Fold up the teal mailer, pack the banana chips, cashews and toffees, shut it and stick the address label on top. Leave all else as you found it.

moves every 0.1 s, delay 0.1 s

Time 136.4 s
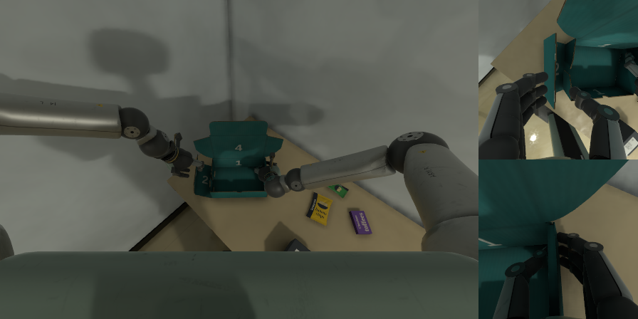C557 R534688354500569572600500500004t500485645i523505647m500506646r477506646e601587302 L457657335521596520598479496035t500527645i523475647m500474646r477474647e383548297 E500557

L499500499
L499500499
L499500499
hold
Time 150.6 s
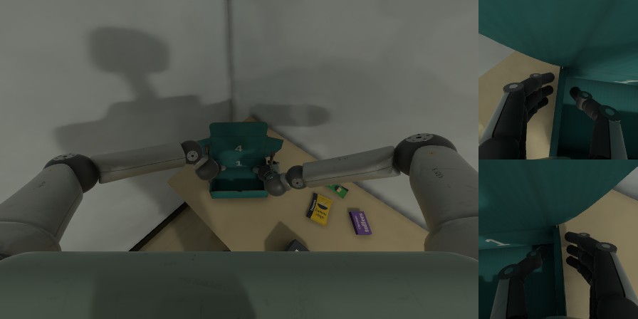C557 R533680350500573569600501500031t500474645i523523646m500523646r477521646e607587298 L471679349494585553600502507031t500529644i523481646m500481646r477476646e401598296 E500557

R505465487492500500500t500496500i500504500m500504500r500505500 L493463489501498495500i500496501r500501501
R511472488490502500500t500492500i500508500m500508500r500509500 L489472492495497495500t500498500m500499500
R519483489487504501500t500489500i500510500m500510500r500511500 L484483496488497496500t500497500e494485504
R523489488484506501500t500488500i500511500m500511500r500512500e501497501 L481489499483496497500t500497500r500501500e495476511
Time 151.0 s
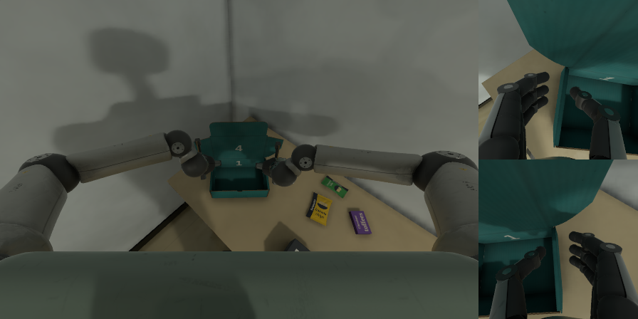C557 R538669345500582557600502497043t500468645i523529646m500529647r477529646e614592291 L466667346499588547599496511033t500528645i523477647m500477646r477476647e396593295 E500557

R524491487483507501500t500487500i500512500m500512500r500512500e501486508 L479489499480496497500t500497500e495470513
R531490483478510502500t500487500i500512500m500512500r500512500e507472510 L472489497475495497500e493464512
R540490477474512503500t500487500i500512500m500512500r500512500e514460507 L463488494471493496500e492459511
R543491474474513503500t500491500i500509500m500509500e519457501 L456488490474491496500e486460504
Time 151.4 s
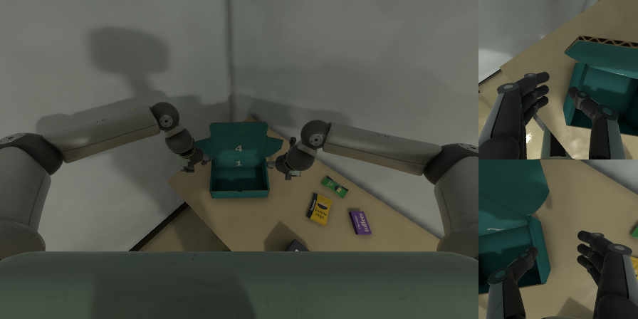C557 R551665337502596530598503483071t500454645i523543647m500543647r477543647e618581292 L454663344501599513598496521031t500525645i523477647m500477646r477477647e392578299 E500557

R544494472477513503500t500496500e521461494 L452491485480489496500e481466495
R542497471483512502500e522466487 L451496480489488498500e475470486
R541500470488512502500e523472481 L454498479496489500500e474475480
R540503469493512502500e525484473 L472499485499493500500e485486486
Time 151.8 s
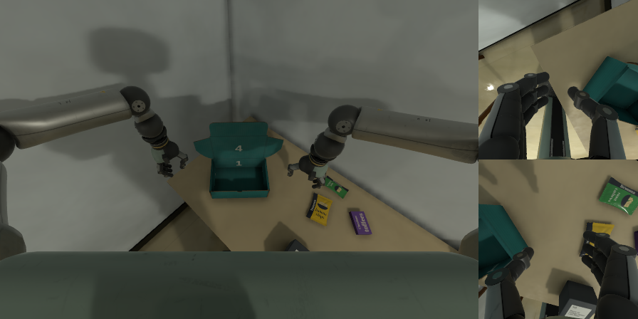C557 R570663324501600504593501464080t500450645i523548646m500548647r477547646e629566286 L433661336504600494592498538030t500525645i523477647m500477646r477477647e381564293 E500557

R539506468497512501500e526494465
R540510468498512500500
R537515471499511500500
R526527479500508500500
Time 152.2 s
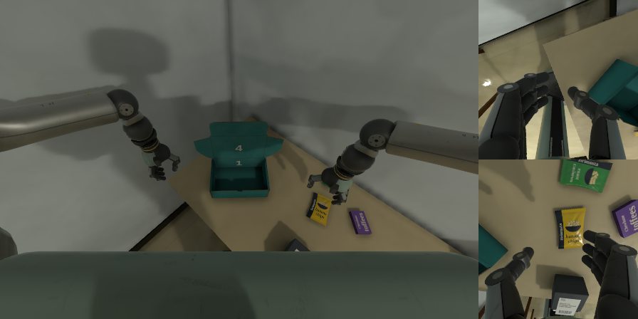C557 R587667311500600500585500448080t500450645i523548646m500548647r477547646e639564270 L431661336504600494592498540030t500525645i523477647m500477646r477477647e379563292 E500557

R514536488500505500500 L499500499
R506525495
R501508499
hold
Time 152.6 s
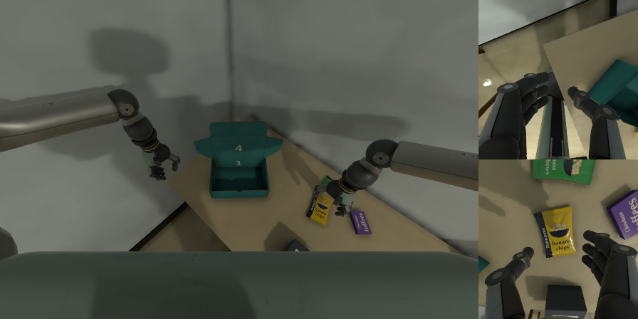C557 R591678308500600500583500444080t500450645i523548646m500548647r477547646e640567267 L431661336504600494592498540030t500525645i523477647m500477646r477477647e379563292 E500557

R499499498
hold
R500499499
L500499500
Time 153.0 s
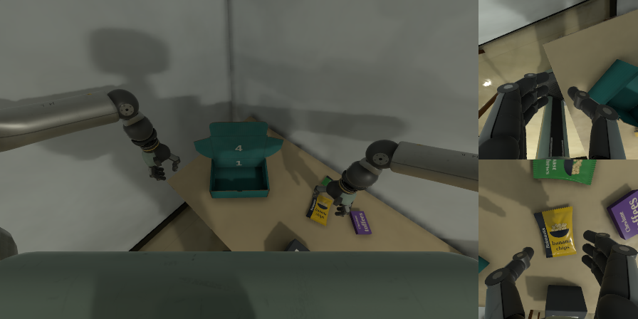C557 R591678308500600500583500444080t500450645i523548646m500548647r477547646e640567267 L431661336504600494592498540030t500525645i523477647m500477646r477477647e379563292 E500557

R500498500
L501499500
hold
L500499499
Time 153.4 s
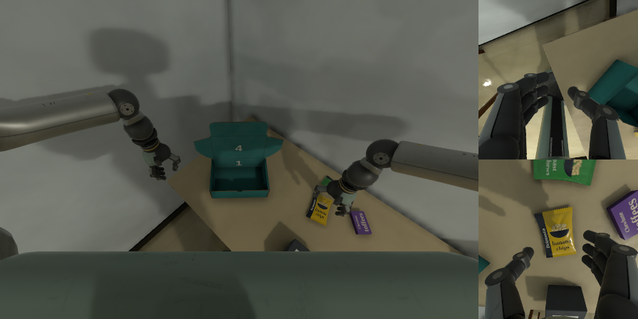C557 R591677308500600500583500444080t500450645i523548646m500548647r477547646e640567267 L431661336504600494592498540030t500525645i523477647m500477646r477477647e379563292 E500557

hold
R501508497500497500500
R505524494500493501500
R506532493501492501500
R504530495
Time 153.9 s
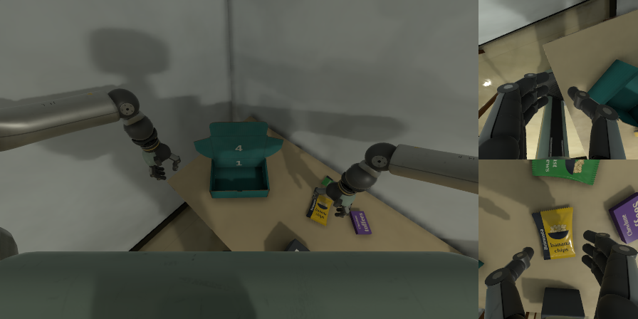C557 R593684307500600500587501450080t500450645i523548646m500548647r477547646e640570267 L431661336504600494592498540030t500525645i523477647m500477646r477477647e380563292 E500557

R501522497
R499513499
R499508499
R500506499500500500500
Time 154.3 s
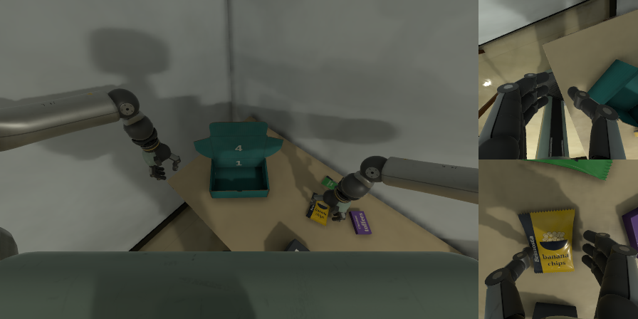C557 R593693306499600501588501452080t500450645i523548646m500548647r477547646e638573268 L431661336504600494592498540030t500525645i523477647m500477646r477477647e379563292 E500557

R500505499t500501500
R500502499
hold
hold
R499501499499500499500i500499500r500499500
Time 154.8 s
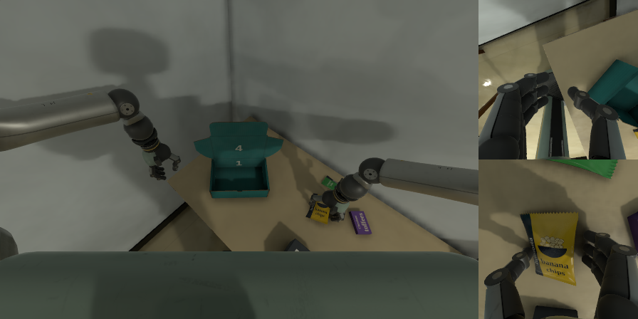C557 R593694306499600501588501452081t500450645i523548646m500548647r477547646e638574268 L431661336504600494592498540030t500525645i523477647m500477646r477477647e380563293 E500557

R498501500t500505500i500498500m500498500r500498500
R497501500t500507500i500497500m500497500r500497500
R497501501500500499500i500497500m500496500r500497500
R497501501t500505500i500497500m500496500r500497500
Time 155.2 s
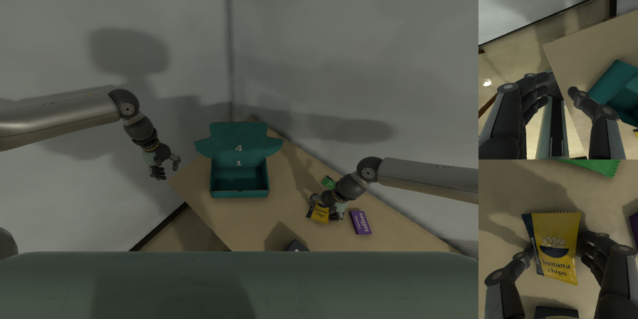C557 R592695307500600500588500452077t500453645i523546646m500548646r477546646e637575270 L431661336504600494592498540030t500525645i523477647m500477646r477477647e380563293 E500557

R497501501t500504500i500497500
R497500500t500504500m500497500r500497500
R497500501500500499500t500505500i500496500m500495500r500495500
R497500501t500505500i500496500m500495500r500495500
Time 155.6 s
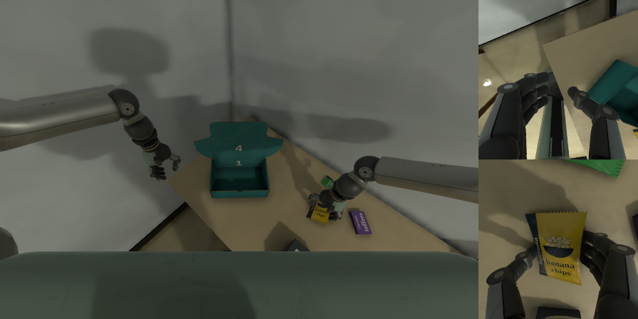C557 R591695307501600500588500452070t500457645i523544646m500545646r477544646e636575271 L431661336504600494592498540030t500525645i523477647m500477646r477477647e380563293 E500557

R497499501499500499500t500505500i500496500m500495500r500495500
R497498501t500505500i500496500m500495500r500495500
R497496501500500499500t500505500i500496500m500496500r500496500
R497495500500500498500t500505500i500495500m500496500r500496500
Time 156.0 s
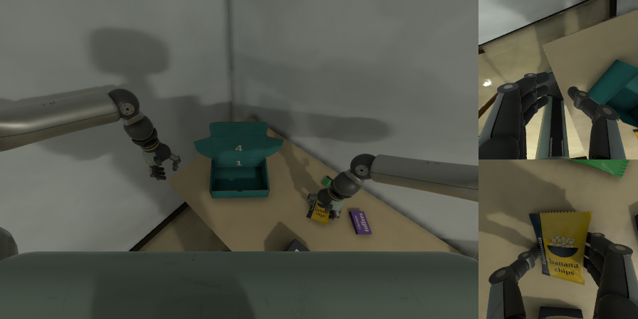C557 R590694308502600499588498452060t500462645i523539646m500539646r477538646e635576273 L431661336504600494592498540030t500525645i523477647m500477646r477477647e380563292 E500557

R497495500t500505500i500495500m500495500r500495500
R497495501499500499500t500506499i500495500m500495500r500495500
R497495501t500507499i500494500m500494500r500494500
R497495501t500508499i500494500m500494500r500494500
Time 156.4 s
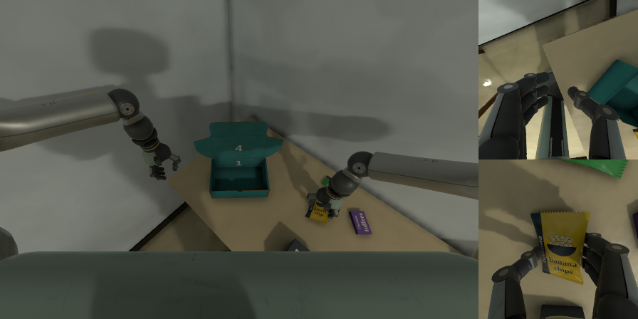C557 R588692308504600498588496452049t500467644i523534646m500534646r477533646e634575275 L431661336504600494592498540030t500525645i523477647m500477646r477477647e379563292 E500557

R497495501t500507499i500494499m500495499r500494499
R497495501t500507499i500494499m500495499r500494499
R497496500t500506499i500494499m500495499r500494499
R496496501t500505499m500495500
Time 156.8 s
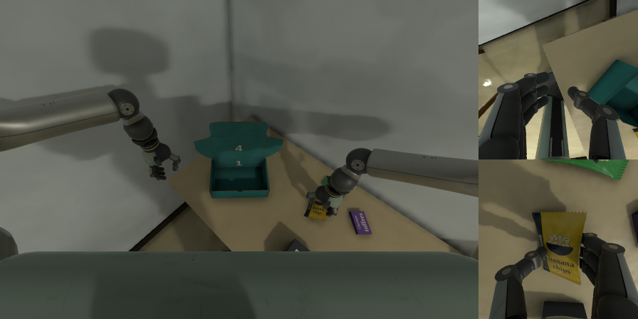C557 R587691309504600498588496452037t500474643i523527646m500528646r477527646e634575275 L431661336504600494592498540030t500525645i523477647m500477646r477477647e379563292 E500557

R494495502t500505499i500496500m500496500r500496500
R493495503t500505500i500496500m500496500r500496500
R492496503t500504500m500496500
R493496503t500504500i500497500m500496500r500497500
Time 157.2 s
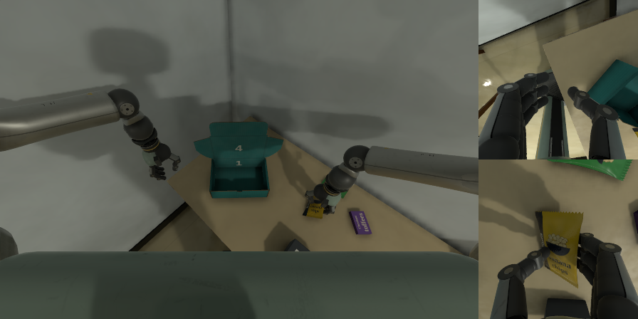C557 R584689310504600498588496452028t500479643i523523646m500524646r477523646e633575277 L431661336504600494592498540030t500525645i523477647m500477646r477477647e379563292 E500557

R494497502t500504500i500496500m500496500r500496500
R495498502
R495498502t500504500i500496500m500496500r500496500
R494498502t500504499r500496499
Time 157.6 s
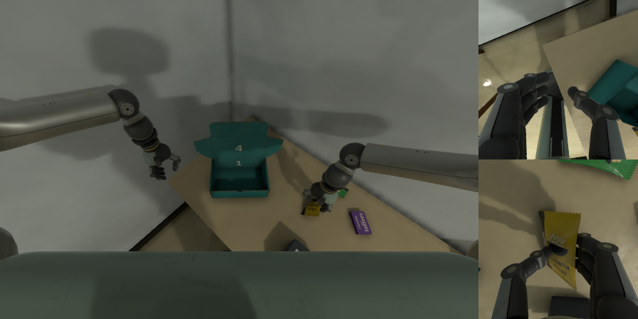C557 R582688312504600498588496452021t500482643i523520646m500520646r477520646e631575279 L431661336504600494592498540030t500525645i523477647m500477646r477477647e379563292 E500557

R494498502t500505499i500496500m500496500
R495498502i500496499r500496499
R495498502t500504499m500497499
R497498501t500504499i500496499m500497499r500496500
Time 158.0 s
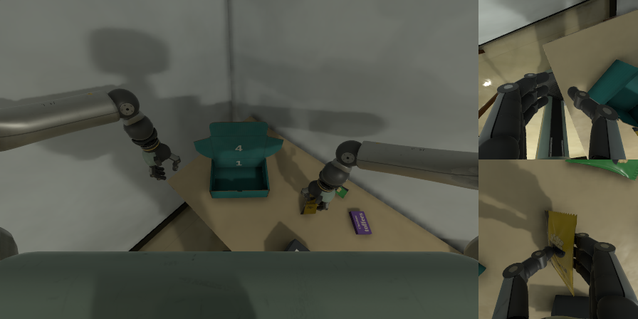C557 R580687313504600498588496452016t500484643i523517646m500517646r477517645e630576281 L431661336504600494592498540030t500525645i523477647m500477646r477477647e380563292 E500557

Rr500497500
Rt500504499
Rt500505499
hold
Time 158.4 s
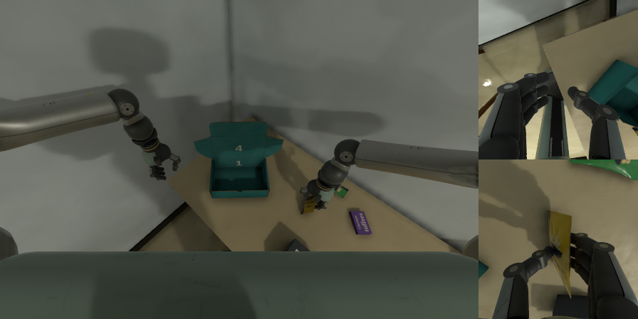C557 R579687314504600498588496452014t500485644i523516646m500516646r477516646e630576281 L431661336504600494592498540030t500525645i523477647m500477646r477477647e379563292 E500557

Rm500498500
R499499499m500497500r500497500
R498499500t500505498
R497499500i500496499r500496499
R497499501t500506498
R497499501
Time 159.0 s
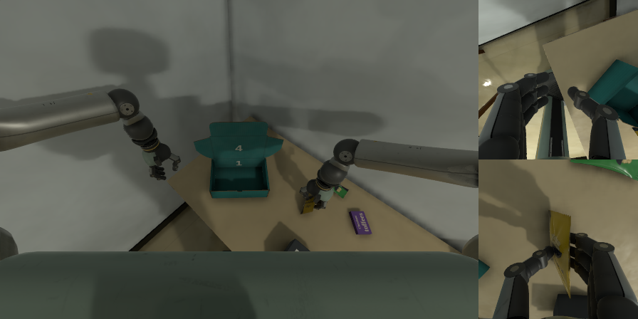C557 R578687314504600498588496452013t500485644i523516646m500516646r477515646e629576282 L431661336504600494592498540030t500525645i523477647m500477646r477477647e379563292 E500557

R497499501i500497500
R497499500
hold
hold
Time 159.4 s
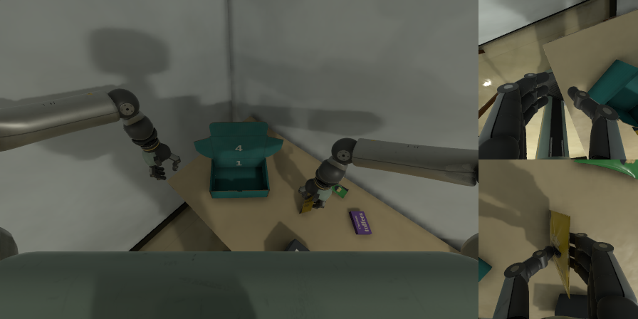C557 R577687314504600498588496452013t500485644i523516646m500516646r477515646e629576283 L431661336504600494592498540030t500525645i523477647m500477646r477477647e380563292 E500557

hold
R500495499
R500489499
R500482499
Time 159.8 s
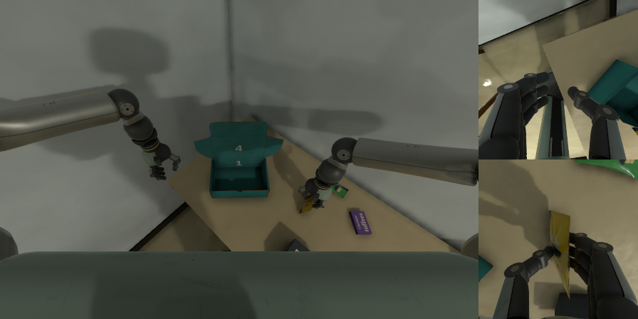C557 R577685314504600498588496452013t500485644i523516646m500516646r477515646e629575282 L431661336504600494592498540030t500525645i523477647m500477646r477477647e379563292 E500557

R500475499500500499500
R499464500500502499500
R496456501500505500500e502477504
R488461503500512500500e496473513
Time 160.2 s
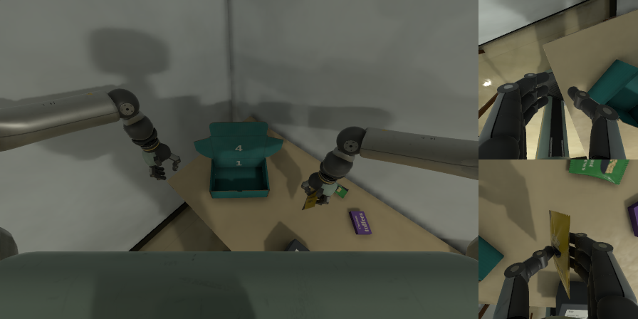C557 R576670315504600498586496449013t500485644i523516646m500516646r477515646e631568282 L431661336504600494592498540030t500525645i523477647m500477646r477477647e379563292 E500557

R480472506500520500500e488476521
R472482508500527501500t500507497i500496498e480478527
R469489510501531501500e478488526
R468493510501533500500e476492526
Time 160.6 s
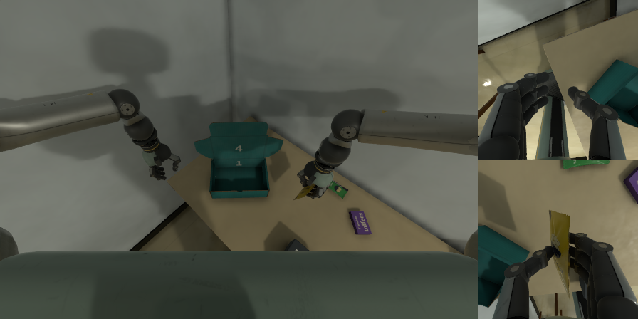C557 R565661319502600498561497421013t500485644i523515646m500516646r477515646e624560292 L431661336504600494592498540030t500525645i523477647m500477646r477477647e380563292 E500557

R469495509501533500500e474494525
R469495510501533501500e476498521
R470497510501533501500e477504518
R471497510501533501500e477503517
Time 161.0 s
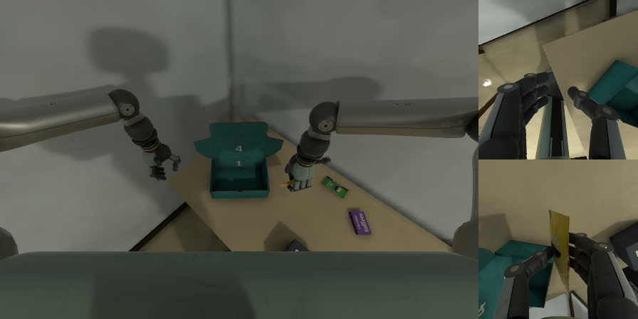C557 R553660323501600499522499402013t500485644i523515646m500516646r477515646e616558300 L431661336504600494592498540030t500525645i523477647m500477646r477477647e380563292 E500557

R472497511501533502500e476494517
R474497511501533502500e477495515
R474497510501533502500
R475498510501533502500
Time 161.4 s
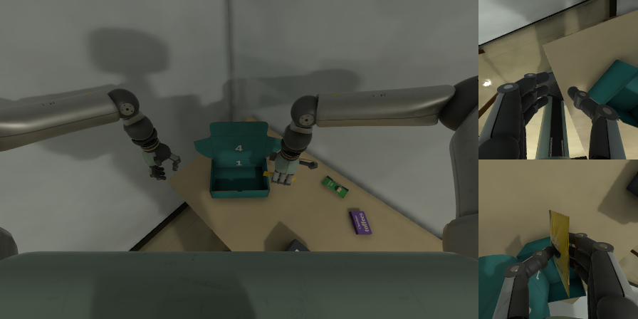C557 R541659328499600500472500404013t500485644i523515646m500516646r477515646e607557307 L431661336504600494592498540030t500525645i523477647m500477646r477477647e380563292 E500557

R476498511501533502500
R477498511501533502500
R478498511501533502500e480501509
R479499510501533503500e480495509
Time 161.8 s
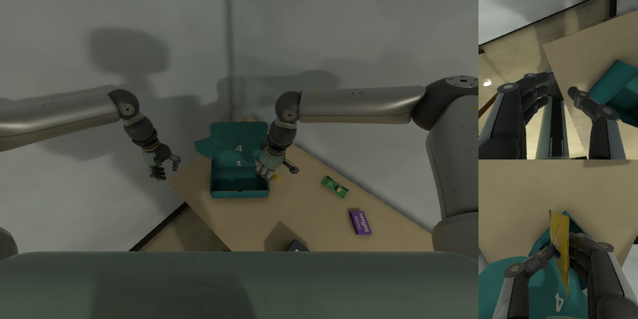C557 R529659334497600503425499434013t500485644i523515646m500516646r477515646e596561312 L431661336504600494592498540030t500525645i523477647m500477646r477477647e380563292 E500557

R479499510501533503500e483499507
R480499511501533503500e483506506
R480500511501532503500
R483507509500527502500
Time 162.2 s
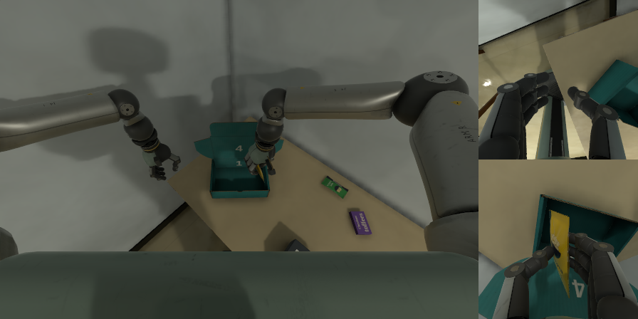C557 R519659340495600506403496478013t500485644i523515646m500516646r477515646e589562315 L431661336504600494592498540030t500525645i523477647m500477646r477477647e380563292 E500557

R487512506500522502500
R493508503501512501500
R498502500
hold
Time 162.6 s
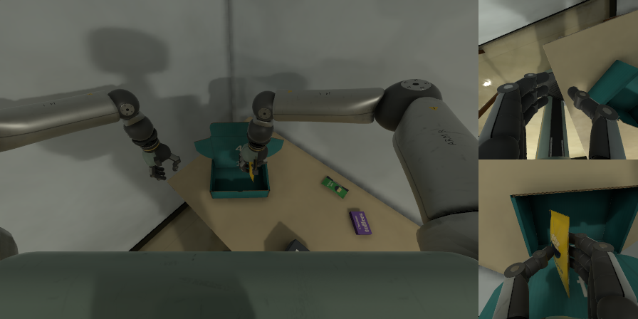C557 R515662342495600508400495498013t500485644i523515646m500516646r477515646e585565315 L432661336504600494592498540030t500525645i523477647m500477646r477477647e380563292 E500557

R502499498500500501500
hold
hold
hold
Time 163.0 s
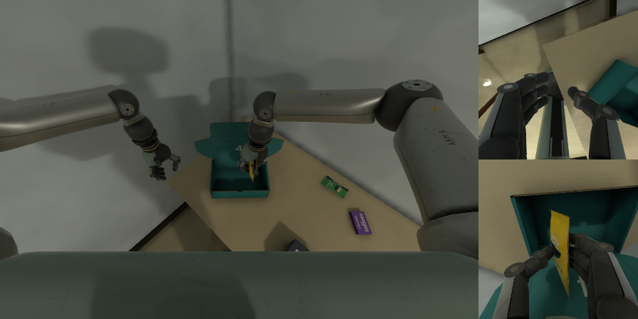C557 R516662342494600507400494498013t500485644i523515646m500516646r477515646e586565315 L431661336504600494592498540030t500525645i523477647m500477646r477477647e380563292 E500557

Ri500497500
R501500499
R502500499
R502499499
hold
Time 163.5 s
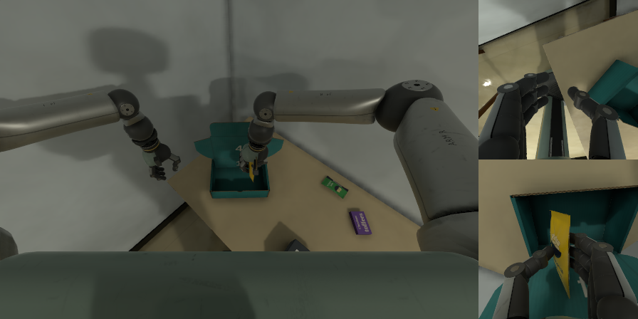C557 R516662342494600507400494498013t500485644i523516647m500516646r477515646e586566315 L431661336504600494592498540030t500525645i523477647m500477646r477477647e380563292 E500557

hold
hold
R501513500
R501528500
R501534500
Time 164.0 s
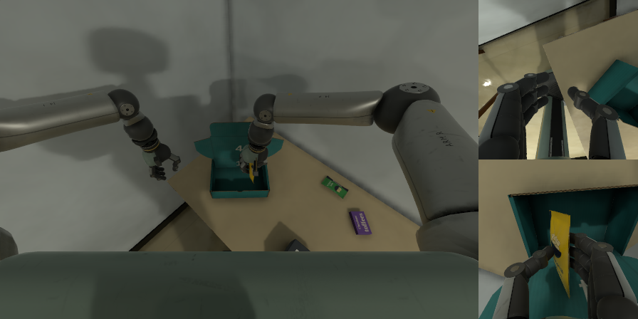C557 R516667342494600507400495498013t500485644i523516647m500516646r477515646e586567315 L431661336504600494592498540030t500525645i523477647m500477646r477477647e380563292 E500557

R500531500500501500500
R501528499
R501523499e493511499
R501517500
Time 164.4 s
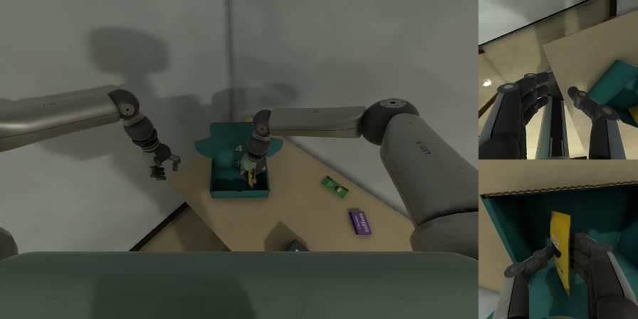C557 R516681342495600507400495499013t500485644i523516647m500516646r477515646e582576314 L431661336504600494592498540030t500525645i523477647m500477646r477477647e380563292 E500557

R500512499t500505498i500497499m500498500r500498500
R497507499t500502500i500499500m500499500r500499500
R495504499t500499500i500501500m500501500r500501500
R494502499
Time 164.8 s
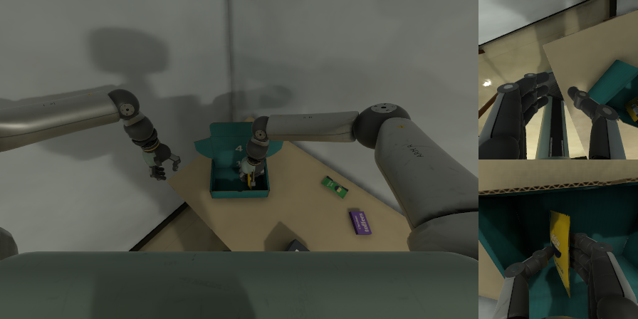C557 R515686342495600507400495498014t500484644i523516647m500516647r477516647e580578314 L431661336504600494592498540030t500525645i523477647m500477646r477477647e380563292 E500557

R494502499t500499500i500501500m500501500
R494502499t500499500i500502500m500502500r500501500
R494502499t500497500i500504500m500503500r500503500
R494502499t500491500i500507500m500507500r500508500
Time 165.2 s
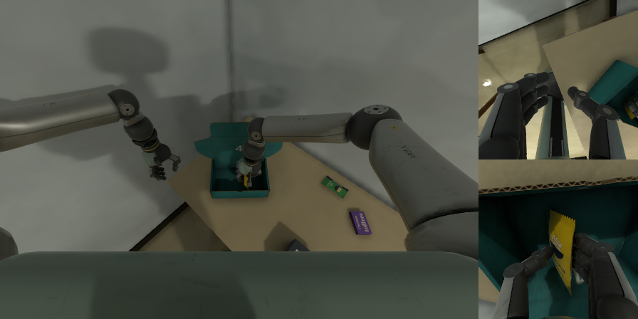C557 R512687342495600507400495498017t500483644i523518647m500518647r477517647e578579314 L431661336504600494592498540030t500525645i523477647m500477646r477477647e380563292 E500557

R494502498t500486500i500510500m500509500r500512499
R494502498t500489501m500508500r500509500
R493501499m500505500r500505500
R491492499
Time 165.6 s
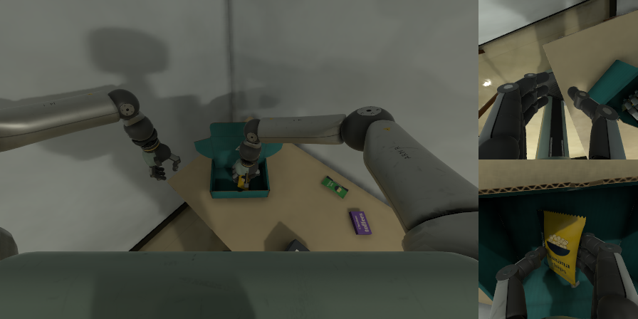C557 R509688342495600507400495498037t500472644i523527647m500527647r477528646e575580314 L431661336504600494592498540030t500525645i523477647m500477646r477477647e380563292 E500557

R489484499
R492487499
hold
hold
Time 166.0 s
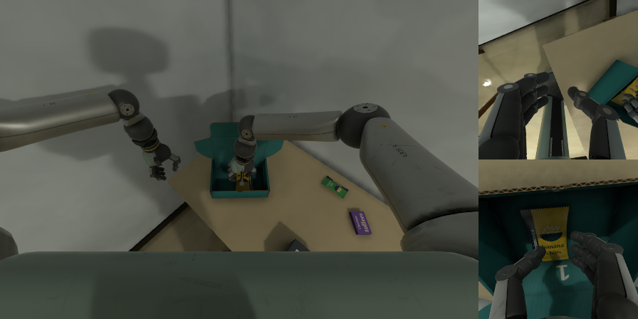C557 R505684342495600507400495498040t500470645i523528647m500528647r477528646e572579315 L432661336504600494592498540030t500525645i523477647m500477646r477477647e380563292 E500557

hold
hold
R502478497
R505457496500499500500t500498500i500502500m500502500r500502500e511475505
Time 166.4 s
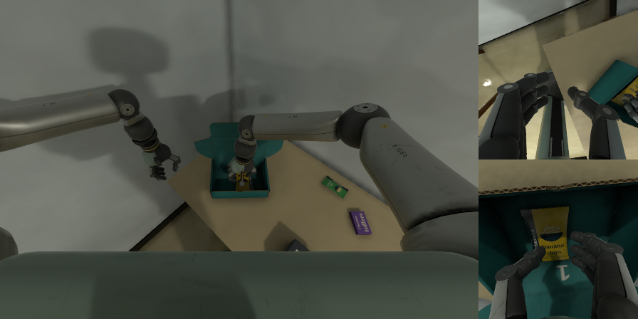C557 R505681342495600507400495499040t500470645i523528647m500528647r477528646e573577315 L432661336504600494592498540030t500525645i523477647m500477646r477477647e380563292 E500557

R514453496500497500500t500495500i500505500m500505500r500505500e519470504
R525462495499495499500t500494500i500506500m500506500r500505500
R537476495499493498500i500504500r500504500
R546489496499491498500
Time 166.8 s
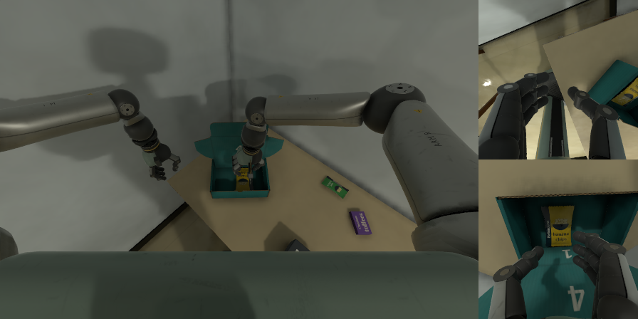C557 R513665341495600507400495493049t500466645i523533647m500532647r477532646e581568316 L432661336504600494592498540030t500525645i523477647m500477646r477477647e380563292 E500557

R551496497498489498500
R551497497498489498500
R551496496498489498500
R551496496498489498500e535489483
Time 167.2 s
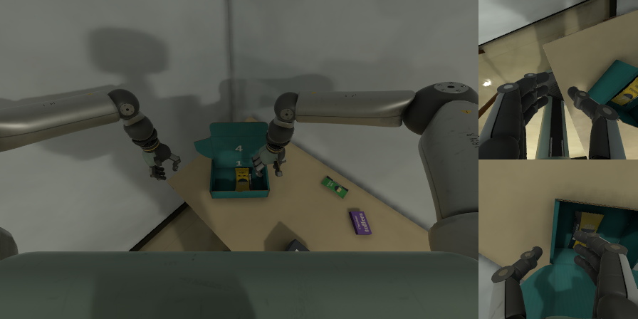C557 R537663339497600503403498475052t500464645i523533647m500534647r477534646e602563309 L431661336504600494592498540030t500525645i523477647m500477646r477477647e380563292 E500557

R550497496498490498500e531489483
R550498497499490498500e530493481
R551499497499490499500e530494479
R550500496499489499500e528495478
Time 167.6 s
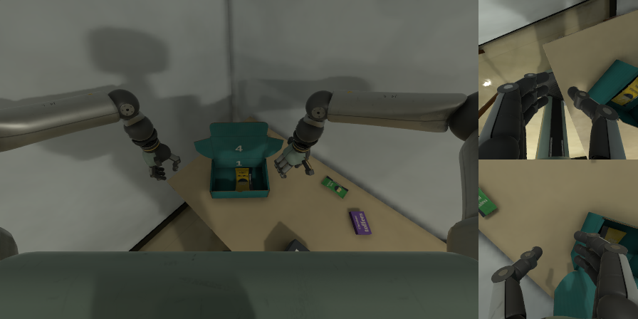C557 R559662338499600501408500460052t500464645i523533647m500534647r477534646e616559300 L431661336504600494592498540030t500525645i523477647m500477646r477477647e380563292 E500557

R550501496500489499500e527497476
R550503495500490499500e524496477
R550504495500490500500
R549504496500490500500
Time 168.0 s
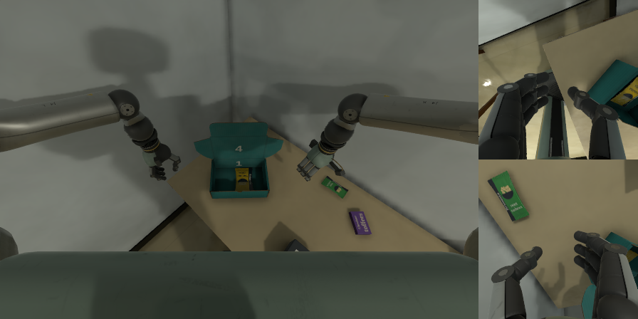C557 R581663336500600500416500446052t500464645i523533647m500534647r477534646e628557288 L431661336504600494592498540030t500525645i523477647m500477646r477477647e380563292 E500557

R549503496500490500500
R549504496500489500500
R549507496501489499500
R546512496501491499500
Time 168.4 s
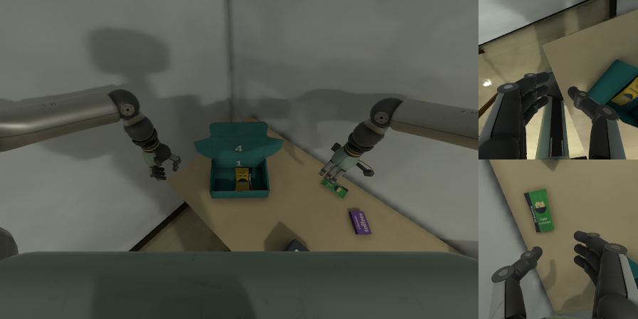C557 R603666334500600501425500433052t500464645i523533647m500534647r477534646e635558277 L431661336504600494592498540030t500525645i523477647m500477646r477477647e379563292 E500557

R532525497500493500500e502507496
R518535498500496500500e495510507
R507525499
hold
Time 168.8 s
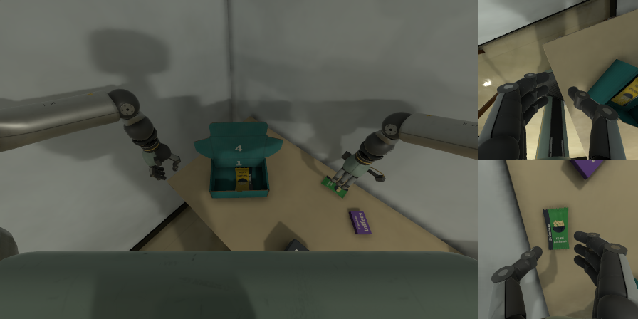C557 R613678333500600500430500428052t500464645i523533647m500534647r477534646e635561277 L431661336504600494592498540030t500525645i523477647m500477646r477477647e379563292 E500557

hold
hold
hold
hold
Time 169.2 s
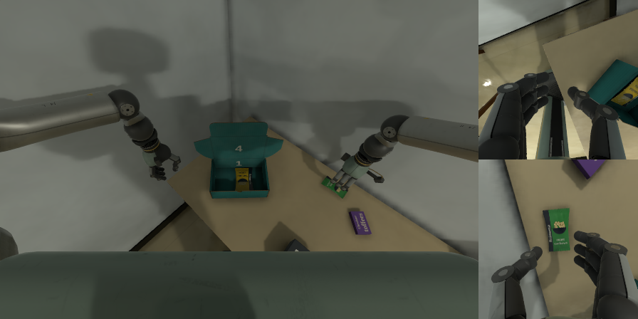C557 R613678333500600501430500428052t500464645i523533647m500534647r477534646e636561277 L431661336504600494592498540030t500525645i523477647m500477646r477477647e379563292 E500557

hold
R498499499
R498499499
hold
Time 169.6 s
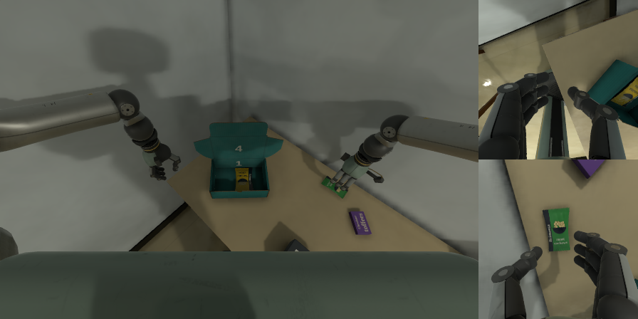C557 R613678333500600501430500429052t500464645i523533647m500534647r477534646e635561277 L431661336504600494592498540030t500525645i523477647m500477646r477477647e379563292 E500557

hold
R497515494
R495531489
R496534491
R498527496501501500500
